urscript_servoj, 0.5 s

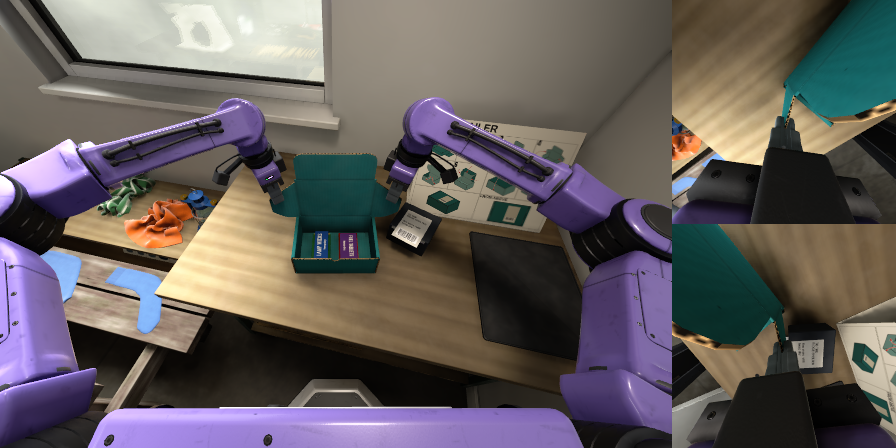R joints 93 39 95 88 -51 -109 24, 563 -146 191, 6 11 -99, 88 -48 0, 2. L joints 108 38 74 89 -45 -94 16, 561 149 190, 6 -11 -99, -87 -49 0, 2. Torso joints 729. Base. Head 0 52. Camera 125 0 638, 62 0 -79, 0 -100 0
servoj([1.6209, 0.6720, 1.6528, 1.5382, -0.8972, -1.9023, 0.4110]) # right
rq_move(250) # right
servoj([1.8915, 0.6644, 1.2882, 1.5525, -0.7912, -1.6490, 0.2817]) # left
rq_move(250) # left
set_torso([0.729])
set_base([0.000, 0.000, 0.0000])
set_head([-0.0010, 0.9081])

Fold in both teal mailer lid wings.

servoj([1.6988, 0.6787, 1.5648, 1.6422, -0.9229, -1.8401, 0.8962]) # right
rq_move(254) # right
servoj([1.9879, 0.6446, 1.1951, 1.6489, -0.8073, -1.5753, 0.7663]) # left
rq_move(254) # left
set_torso([0.726])
set_base([0.000, 0.000, 0.0002])
